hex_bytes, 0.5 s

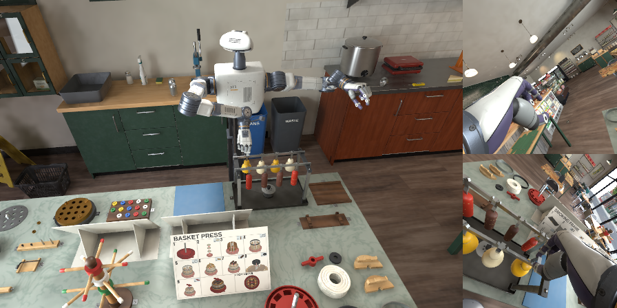R 63 969 1230, -2 100 -1, 6 -1 -100, 3, tips 14 34 124, 16 58 125, 7 45 63, -10 43 56, -22 42 51. L 608 654 1184, 32 64 -70, -27 77 58, 17, tips 15 -24 124, 15 -69 126, 7 -43 74, -10 -40 66, -22 -39 60. Base. Camera 1274, -2 62 78, 100 3 0

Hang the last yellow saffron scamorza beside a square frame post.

7FD7C38938097E97FFFFF800800800800800800800800800800800800800800800800800800800800800D2A800800800800800800800800800800800800800800800800800800
